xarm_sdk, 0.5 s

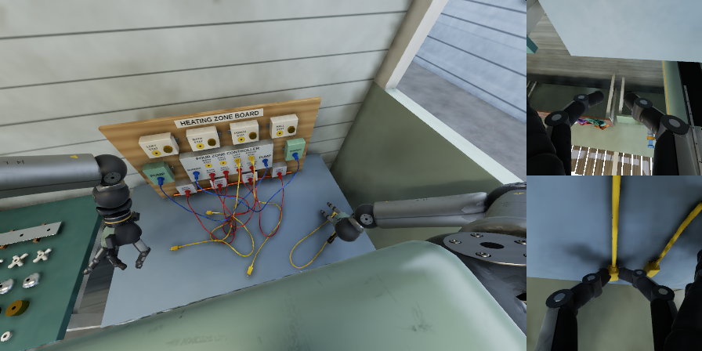R 332 -445 19, 33 -47 -82, 85 53 4, 6, tips 0 -13 143, 23 97 134, 0 11 146, -23 96 135. L 324 350 183, -57 15 -81, -14 -99 -8, 25, tips 0 22 145, 23 -102 129, 0 -21 146, -23 -100 131. Base. Camera 126 -19 775, 58 -15 -80, -24 -97 0
right.set_servo_cartesian([331.6, -444.7, 18.9, 177.4, 35.1, 120.5])
right.set_gripper_position(43)
right.move_thumb(0.0, -13.2, 143.3)
right.move_index(23.0, 97.0, 133.7)
right.move_middle(0.0, 11.0, 145.7)
right.move_ring(-23.0, 95.9, 134.7)
left.set_servo_cartesian([324.4, 349.7, 182.9, -174.0, 35.9, -4.5])
left.set_gripper_position(169)
left.move_thumb(0.0, 22.0, 145.1)
left.move_index(23.0, -102.4, 129.3)
left.move_middle(0.0, -20.9, 146.5)
left.move_ring(-23.0, -100.4, 131.2)
base.move(0.0, 0.0, 0.0)

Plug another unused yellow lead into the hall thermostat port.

right.set_servo_cartesian([333.1, -442.6, 26.4, 176.6, 35.1, 121.8])
right.set_gripper_position(0)
right.move_thumb(0.0, 21.4, 119.3)
right.move_index(23.0, 86.6, 141.3)
right.move_middle(0.0, -38.6, 102.0)
right.move_ring(-23.0, 87.1, 140.8)
left.set_servo_cartesian([324.5, 349.7, 182.8, -174.0, 35.9, -4.5])
left.set_gripper_position(171)
left.move_thumb(0.0, 22.3, 145.0)
left.move_index(23.0, -102.2, 129.3)
left.move_middle(0.0, -21.0, 146.6)
left.move_ring(-23.0, -103.2, 128.5)
base.move(0.0, 0.1, 0.0)
